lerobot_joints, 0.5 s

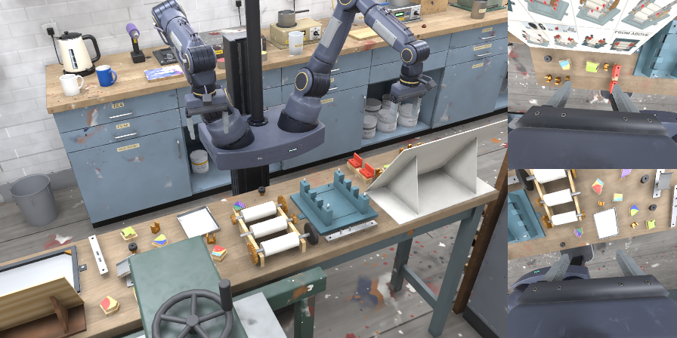R joints 15 -4 14 101 -19 83 7, 348 -304 341, 0 0 -100, -11 -99 0, 90. L joints 10 9 -7 98 -19 68 -11, 397 377 253, 0 0 -100, 0 -100 0, 79. Torso joints 585. Base. Camera 1437 -579 964, -77 29 -57, 38 92 -5
{"right_j1.pos": 14.9, "right_j2.pos": -3.7, "right_j3.pos": 13.7, "right_j4.pos": 101.0, "right_j5.pos": -19.3, "right_j6.pos": 82.9, "right_j7.pos": 7.5, "right_grip.pos": 82, "left_j1.pos": 10.1, "left_j2.pos": 9.1, "left_j3.pos": -7.3, "left_j4.pos": 98.4, "left_j5.pos": -19.5, "left_j6.pos": 67.8, "left_j7.pos": -10.6, "left_grip.pos": 71, "t1.pos": 584.5, "forward.pos": 0.0, "left.pos": 0.0, "turn_left.pos": 0.0}

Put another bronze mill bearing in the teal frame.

{"right_j1.pos": 23.9, "right_j2.pos": 0.1, "right_j3.pos": 3.5, "right_j4.pos": 108.5, "right_j5.pos": -20.6, "right_j6.pos": 65.7, "right_j7.pos": 10.9, "right_grip.pos": 24, "left_j1.pos": 22.4, "left_j2.pos": 12.0, "left_j3.pos": -13.6, "left_j4.pos": 105.0, "left_j5.pos": -17.0, "left_j6.pos": 52.5, "left_j7.pos": -26.9, "left_grip.pos": 24, "t1.pos": 584.5, "forward.pos": 0.2, "left.pos": 0.2, "turn_left.pos": 0.0}
